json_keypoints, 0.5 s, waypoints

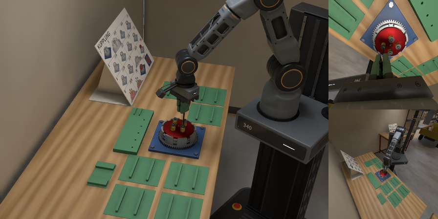R 334 -235 165, -1 0 -100, -9 -100 0, 4. Base. Camera 1421 600 1088, -63 -54 -56, -67 74 4
{"arm": {"points": [334.5, -235.0, 284.7, 334.9, -222.8, 164.7, 332.7, -247.1, 164.7]}, "base": [0.0, 0.0, 0.000]}

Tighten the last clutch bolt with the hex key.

{"arm": {"points": [335.1, -235.8, 273.9, 335.5, -225.7, 153.9, 333.3, -245.6, 153.9]}, "base": [-0.1, 0.0, 0.000]}
